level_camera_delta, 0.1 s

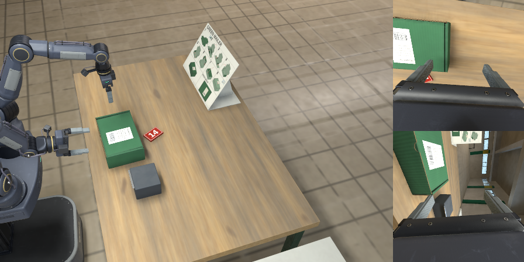R -432 1164 1063, 91 21 35, 19 -98 8, 110. L -391 1162 1377, 0 100 0, -35 0 94, 110. Base. Camera 1350, 2 72 70, 100 -3 0

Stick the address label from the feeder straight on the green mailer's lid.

done
